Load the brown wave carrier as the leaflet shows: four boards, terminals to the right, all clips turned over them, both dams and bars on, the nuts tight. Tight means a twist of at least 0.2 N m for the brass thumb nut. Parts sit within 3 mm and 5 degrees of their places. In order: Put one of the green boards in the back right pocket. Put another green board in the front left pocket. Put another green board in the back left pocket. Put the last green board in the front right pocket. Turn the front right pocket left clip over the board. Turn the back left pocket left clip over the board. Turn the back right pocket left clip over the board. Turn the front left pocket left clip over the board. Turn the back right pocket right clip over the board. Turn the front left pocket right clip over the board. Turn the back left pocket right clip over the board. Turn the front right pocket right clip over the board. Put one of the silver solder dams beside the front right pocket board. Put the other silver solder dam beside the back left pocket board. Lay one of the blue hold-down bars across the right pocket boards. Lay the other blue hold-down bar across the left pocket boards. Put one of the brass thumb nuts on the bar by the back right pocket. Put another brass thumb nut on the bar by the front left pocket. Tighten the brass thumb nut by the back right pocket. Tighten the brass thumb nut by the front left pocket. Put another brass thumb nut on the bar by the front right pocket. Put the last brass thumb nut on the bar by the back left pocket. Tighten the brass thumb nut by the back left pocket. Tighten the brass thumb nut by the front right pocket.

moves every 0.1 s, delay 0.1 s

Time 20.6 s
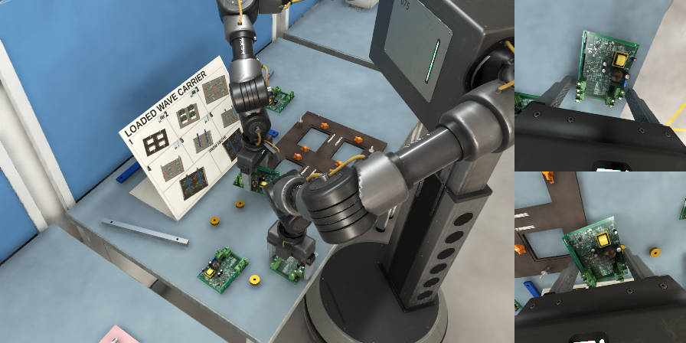C547 R493744467500600500449500414080e484638515 L515763408500600499580499440093e528651366

L501500500501500500460
L500500500500500500460
L500500500500500500490
L500500500500500500490
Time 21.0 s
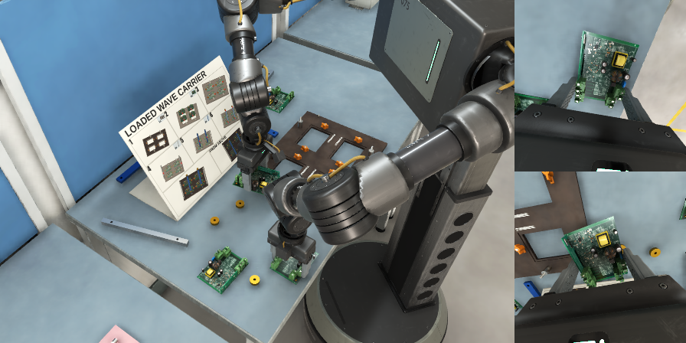C547 R493744467500600500449500414080e484638515 L515763408500600500580500440079e528651366

L500500500500500501490
hold
hold
hold
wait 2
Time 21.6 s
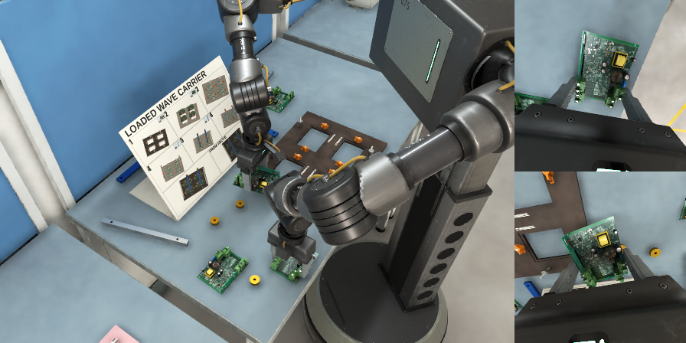C547 R493744467500600500449500414080e484638515 L515763408500600500580500440079e528651366

L500488500e497489500
L501475500500499500500
R502499501 L502461501500496500500
R504500502500502500500 L505456502500489499500
